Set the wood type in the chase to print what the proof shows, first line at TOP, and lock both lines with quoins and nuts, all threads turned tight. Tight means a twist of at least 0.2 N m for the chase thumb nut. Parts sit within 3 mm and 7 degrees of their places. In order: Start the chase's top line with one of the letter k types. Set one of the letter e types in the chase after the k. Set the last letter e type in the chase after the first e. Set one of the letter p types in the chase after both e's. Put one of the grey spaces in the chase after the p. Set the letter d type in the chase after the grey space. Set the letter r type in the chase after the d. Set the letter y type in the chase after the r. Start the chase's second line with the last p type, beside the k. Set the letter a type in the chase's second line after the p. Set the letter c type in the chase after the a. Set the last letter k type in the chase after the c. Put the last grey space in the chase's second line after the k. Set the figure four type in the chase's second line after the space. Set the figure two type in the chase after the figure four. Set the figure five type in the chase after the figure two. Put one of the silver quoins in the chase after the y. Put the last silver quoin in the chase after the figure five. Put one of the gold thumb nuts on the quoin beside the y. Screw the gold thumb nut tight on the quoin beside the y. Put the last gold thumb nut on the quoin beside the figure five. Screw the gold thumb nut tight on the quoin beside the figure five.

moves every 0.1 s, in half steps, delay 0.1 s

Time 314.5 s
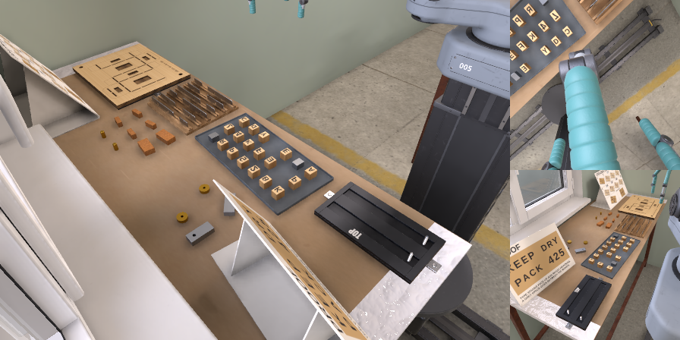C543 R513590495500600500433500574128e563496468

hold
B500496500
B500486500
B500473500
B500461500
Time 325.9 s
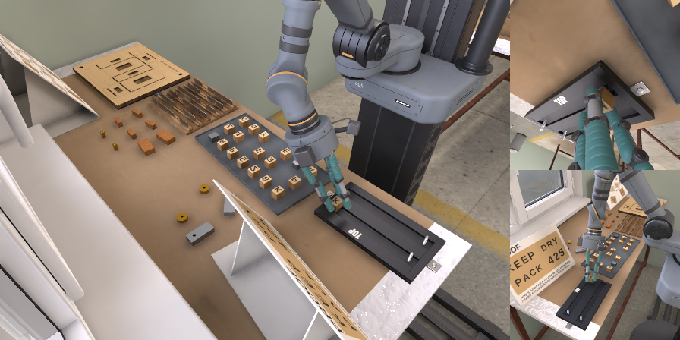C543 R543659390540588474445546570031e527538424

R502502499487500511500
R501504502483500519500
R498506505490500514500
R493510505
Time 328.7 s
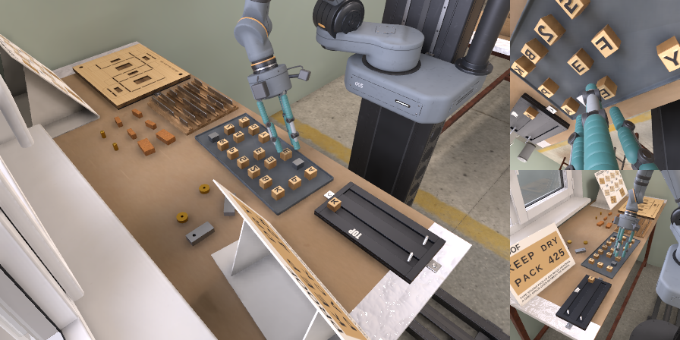C543 R518656439529588463447547570042e516535477

R497518499
R494532496
R497528497
R497518499
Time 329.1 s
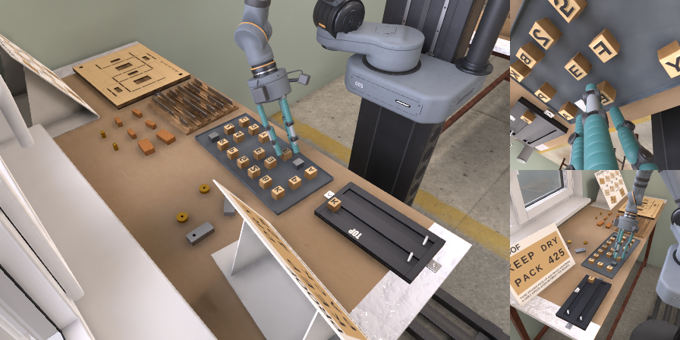C543 R517660439529588463447547570042e513538475

R500508500
hold
R500500500
R500500500500500500488
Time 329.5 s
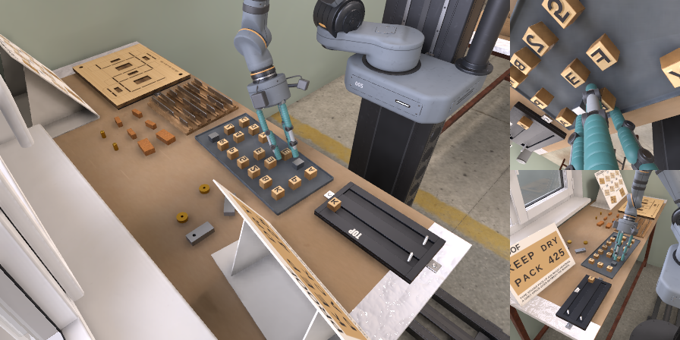C543 R517662439529588463447547570042e511540474

hold
hold
hold
R500494500500500500494
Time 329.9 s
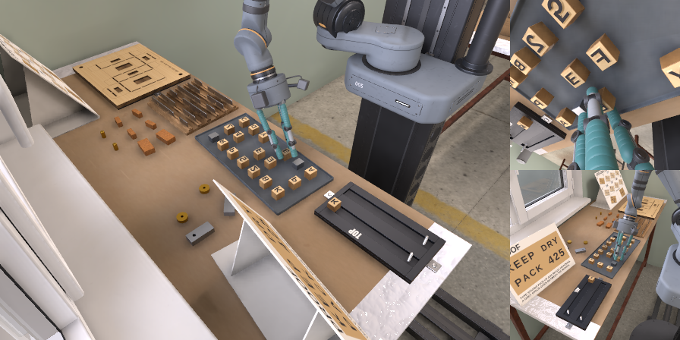C543 R517662439529588463447547570032e511540474

R502468495
R508444486502500499500
R525448459503498497500
R542464427504496494505
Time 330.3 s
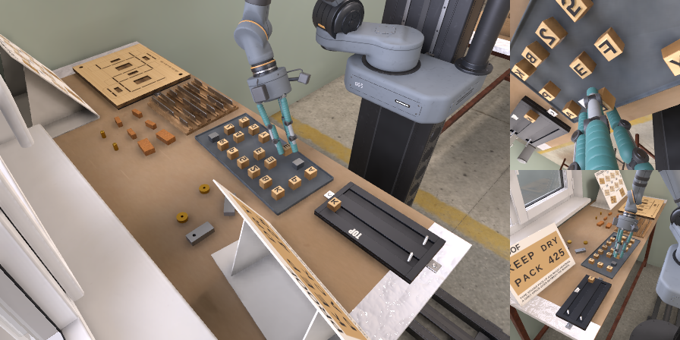C543 R518655437528588463447547571031e517535475

R550484409506494493500
R552496404504496494500
R553498406502496495500
R551498407502496495500
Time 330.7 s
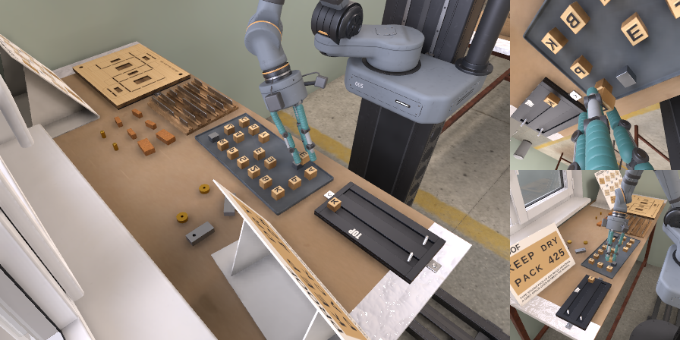C543 R528651419533589468446546571031e523532462

R552498404502498495500
R551500407502498495500
R549504412502496495500
R542512423501496496500
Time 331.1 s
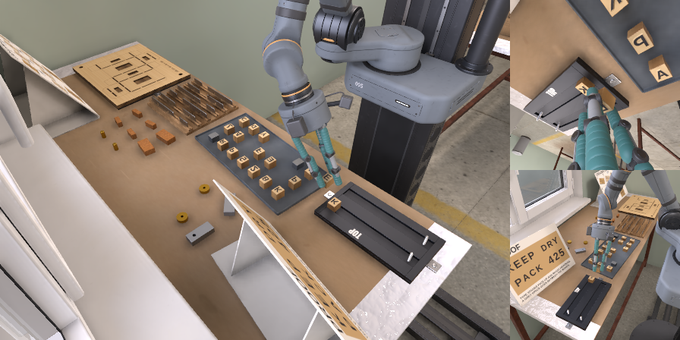C543 R540651398537588472446546571031e529534444

R527526445
R513536472499500498500
R503526490
hold
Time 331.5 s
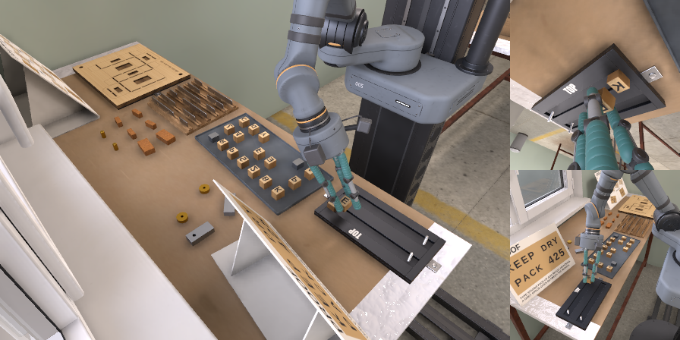C543 R547656386540588474446546570031e530539432

hold
hold
hold
R499504503501498502500
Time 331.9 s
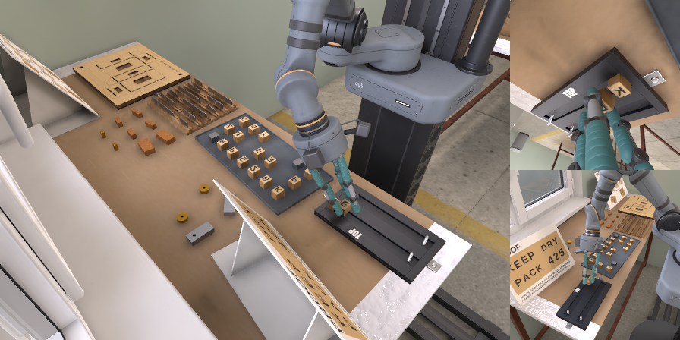C543 R546657386540588473446546570031e530540431

R497510503
R499510503
R498508501
R498504501
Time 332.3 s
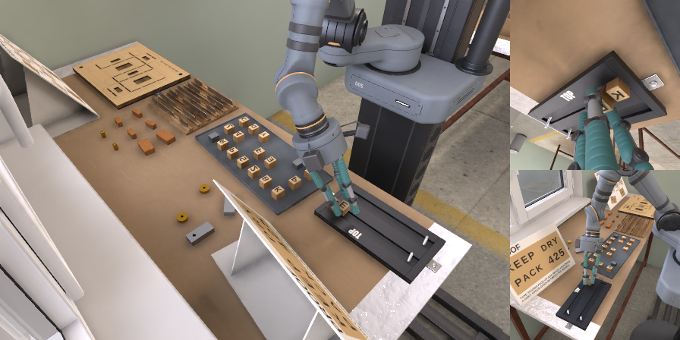C543 R546659386540588474445546570031e529541430

R497502499497500503500
R500502500488500513500
R501504504483500519500
R498504507488500513500
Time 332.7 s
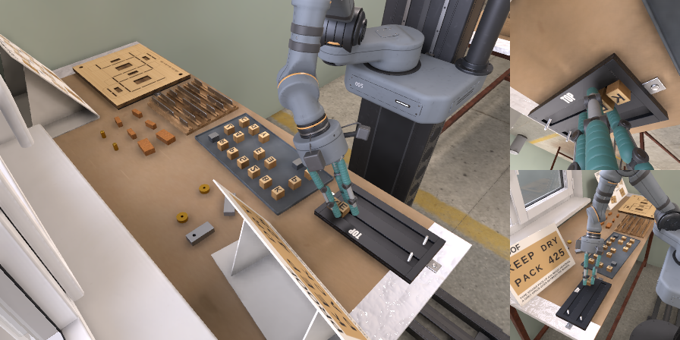C543 R546660386536588470443546568031e531541432

R496508508
R496508506500500500500
R497502503502500499510
R499500503500500500508
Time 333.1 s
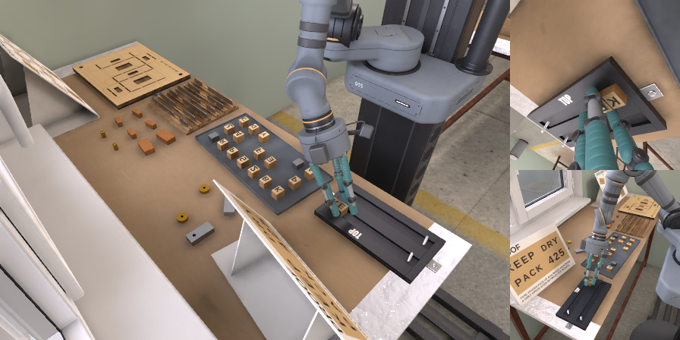C543 R545661388531589466440546566031e532541436

hold
hold
R500498500
R496476506
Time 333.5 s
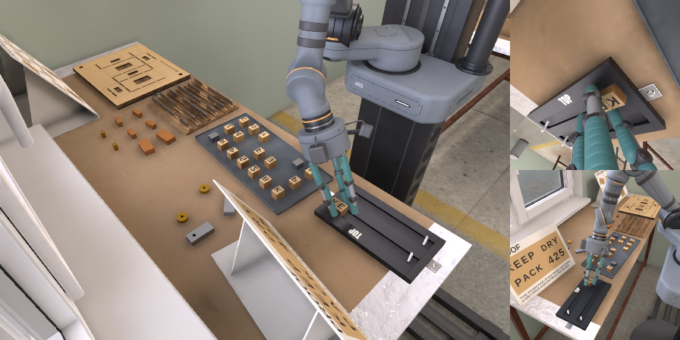C543 R545661388531589465440546566038e532541436

R487456516
R466462540502502499500
R448480562502504499503
R436492570500504500500
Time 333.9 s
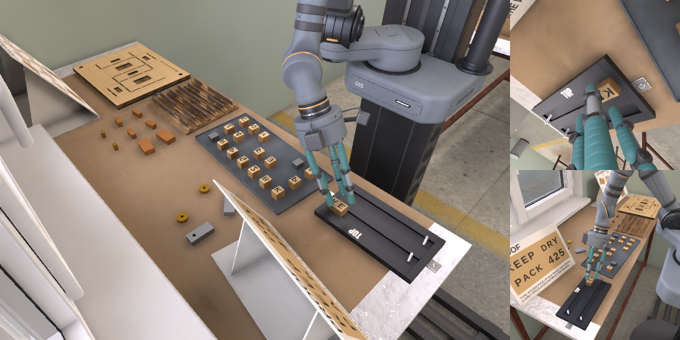C543 R542654392530589466441546566039e531536442

R434498575500504500500
R433500573502504499500
R435500573502504499500
R435502573500504500500
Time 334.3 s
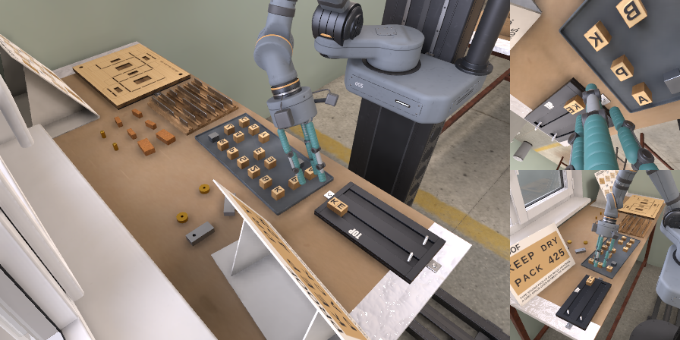C543 R527653408529589464443546568042e524534455

R437502572500504500500
R441502566502504499500
R447506558502504499500
R459514545
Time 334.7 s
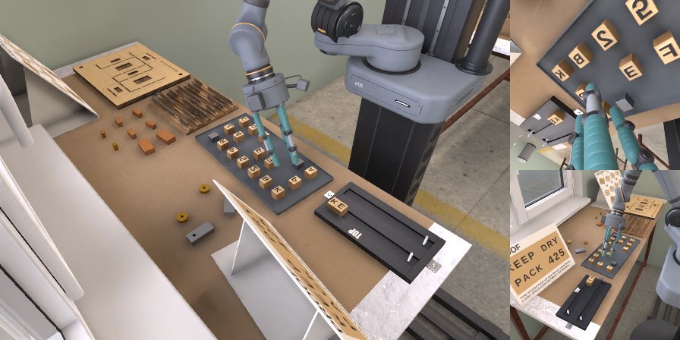C543 R513653424529588463446547570042e516535467

R472520529
R488514513
hold
hold
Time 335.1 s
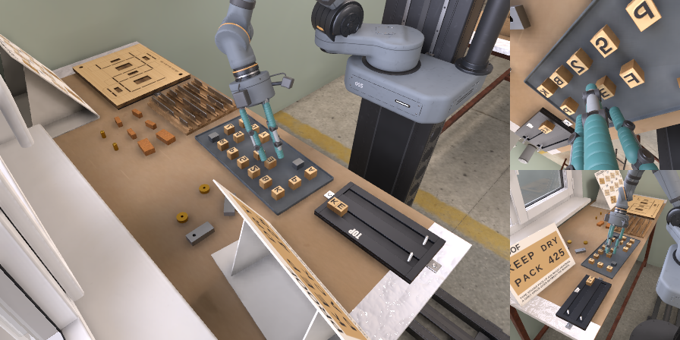C543 R507656431529588463446547570042e511538471

hold
hold
hold
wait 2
R497516497
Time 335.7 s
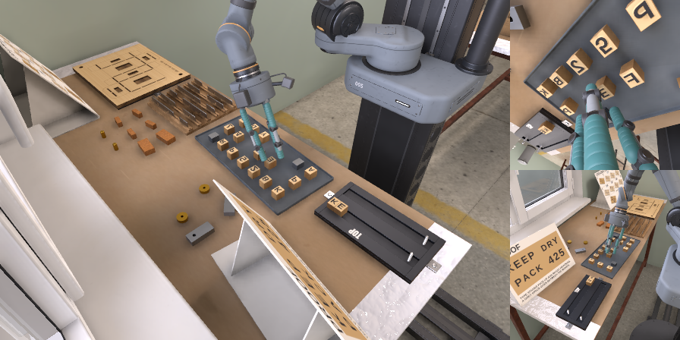C543 R507656431529589463446546570042e511538471

R495530493
R496530495
R499518498
R500508500498502501500
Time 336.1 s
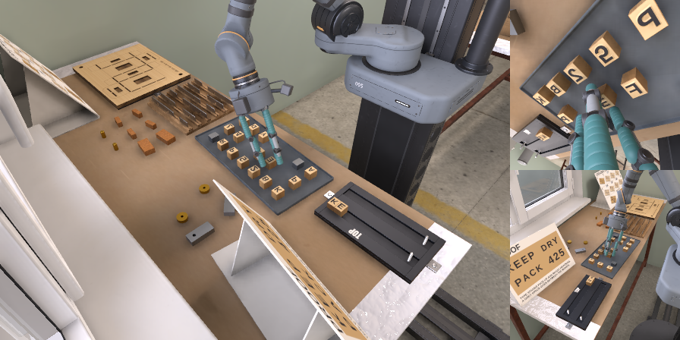C543 R506661430529588464446547570042e508542469

hold
R498500501500500500500
R500500500500500500488
R500500500500500500500
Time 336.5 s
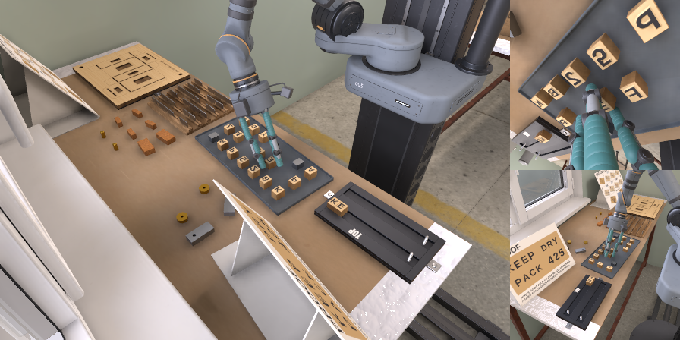C543 R506662430529588463447547570042e507542469

R500500500
hold
R500494500500500500494
R502470499503498503500
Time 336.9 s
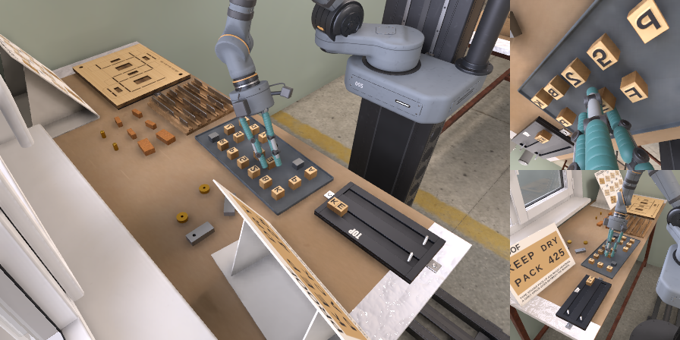C543 R506662430529588463447547570031e507542469

R508448493509496507500
R525450476518492515500
R542464457527488520505
R548480446531486521500
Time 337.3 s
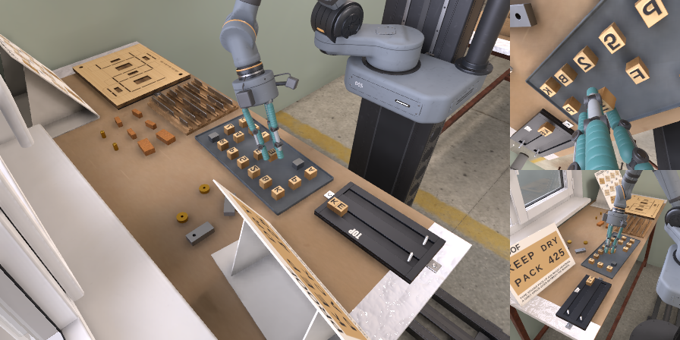C543 R508653428524592469442539571031e517534467

R550494443531486521500
R551500443529486521500
R551500443529486521500
R551498441531486521500
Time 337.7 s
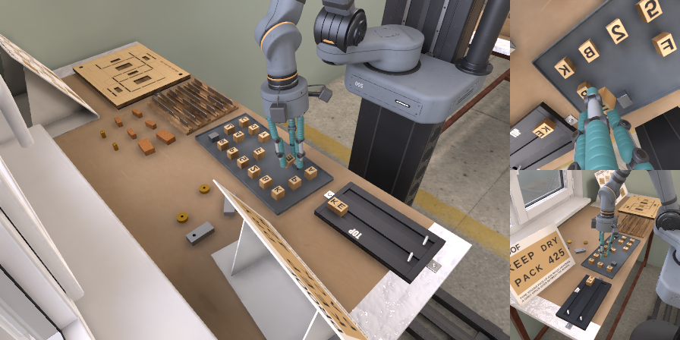C543 R519650416511599492430513570031e533529449

R549498442531486521500
R549500442530486519500
R549500442530488519500
R551502441532488518500
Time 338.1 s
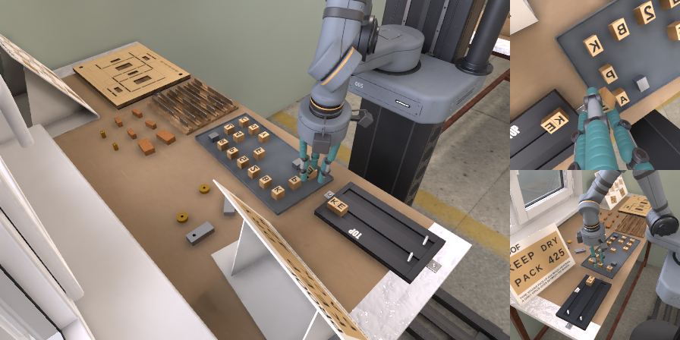C543 R531650403496599516423487562031e546531427

R551502443531486516500
R548506446529488515500
R542510453527482509500
R524508472526452488500
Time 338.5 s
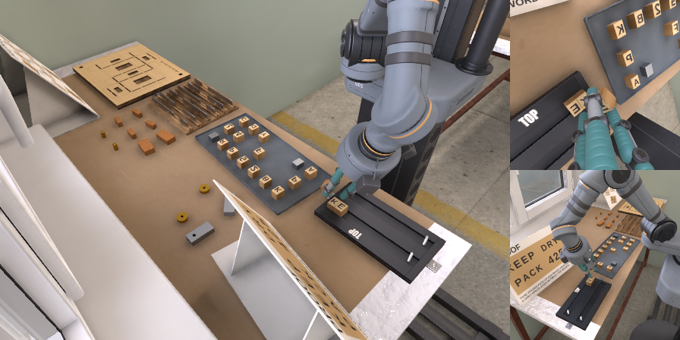C543 R542651390482591538421463549031e559541404

R507502491524422466500
R499500503523408453500
R499500503524406451500
R500500500525408452500
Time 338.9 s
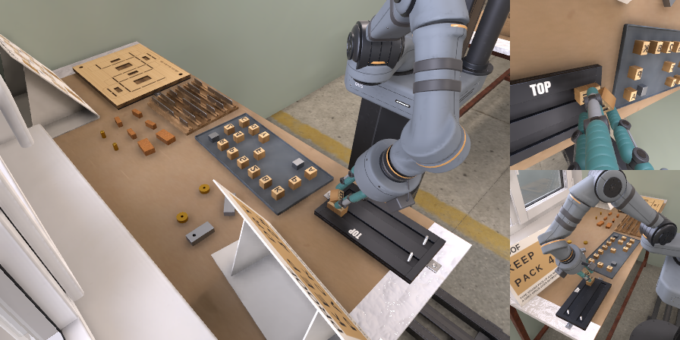C543 R545652387477587544403477495031e564546397

R500500500523408453500
R500500500525406452500
R500500500525404452500
R500500500523406453500
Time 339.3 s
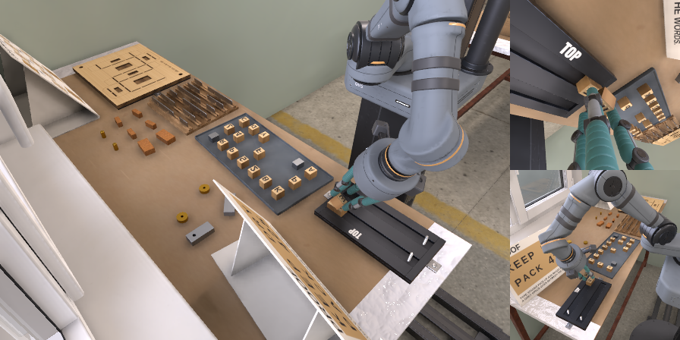C543 R545652387478587544429516431031e564546397

R500500500523408453500
R500500500525406452500
R500500500525406452500
R500500500524406455500
